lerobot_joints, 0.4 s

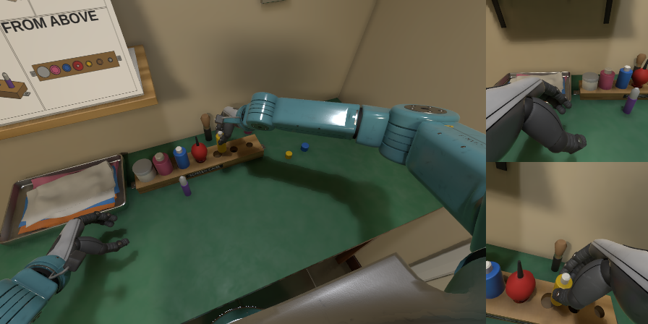R joints 65 36 -78 86 35 -46 85, 607 -127 864, 9 43 -90, 98 -21 -1, 21, tips 15 28 124, 21 64 125, 4 64 125. L joints 1 50 -31 132 6 -52 95, 408 179 862, 23 -57 -79, -93 -38 0, 52, tips 15 -14 124, 21 -81 126, 4 -80 125. Torso joints 318. Base. Head -20 53. Camera 134 -26 1365, 57 -21 -80, -34 -94 0
{"right_j1.pos": 65.4, "right_j2.pos": 35.7, "right_j3.pos": -78.0, "right_j4.pos": 86.3, "right_j5.pos": 35.4, "right_j6.pos": -46.4, "right_j7.pos": 85.1, "right_grip.pos": 22, "right_thumb_x.pos": 15.2, "right_thumb_y.pos": 27.6, "right_thumb_z.pos": 124.2, "right_index_x.pos": 21.1, "right_index_y.pos": 63.9, "right_index_z.pos": 125.2, "right_middle_x.pos": 3.8, "right_middle_y.pos": 64.2, "right_middle_z.pos": 125.3, "left_j1.pos": 1.1, "left_j2.pos": 50.2, "left_j3.pos": -30.9, "left_j4.pos": 131.6, "left_j5.pos": 5.9, "left_j6.pos": -52.0, "left_j7.pos": 94.7, "left_grip.pos": 54, "left_thumb_x.pos": 15.3, "left_thumb_y.pos": -13.5, "left_thumb_z.pos": 124.4, "left_index_x.pos": 21.5, "left_index_y.pos": -80.7, "left_index_z.pos": 125.7, "left_middle_x.pos": 4.2, "left_middle_y.pos": -80.2, "left_middle_z.pos": 125.3, "t1.pos": 317.8, "forward.pos": 0.0, "left.pos": 0.0, "turn_left.pos": 0.0, "pan.pos": -20.1, "tilt.pos": 52.7}

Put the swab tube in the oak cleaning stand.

{"right_j1.pos": 64.8, "right_j2.pos": 33.4, "right_j3.pos": -77.9, "right_j4.pos": 85.1, "right_j5.pos": 33.9, "right_j6.pos": -46.8, "right_j7.pos": 85.9, "right_grip.pos": 7, "right_thumb_x.pos": 15.9, "right_thumb_y.pos": 40.3, "right_thumb_z.pos": 121.2, "right_index_x.pos": 20.7, "right_index_y.pos": 56.5, "right_index_z.pos": 123.3, "right_middle_x.pos": 4.2, "right_middle_y.pos": 58.2, "right_middle_z.pos": 123.2, "left_j1.pos": 1.1, "left_j2.pos": 50.2, "left_j3.pos": -30.9, "left_j4.pos": 131.6, "left_j5.pos": 5.9, "left_j6.pos": -52.0, "left_j7.pos": 94.7, "left_grip.pos": 54, "left_thumb_x.pos": 14.9, "left_thumb_y.pos": -13.2, "left_thumb_z.pos": 124.4, "left_index_x.pos": 21.4, "left_index_y.pos": -80.8, "left_index_z.pos": 125.7, "left_middle_x.pos": 4.3, "left_middle_y.pos": -79.9, "left_middle_z.pos": 125.2, "t1.pos": 317.8, "forward.pos": 0.0, "left.pos": -0.1, "turn_left.pos": 0.0, "pan.pos": -20.1, "tilt.pos": 52.7}
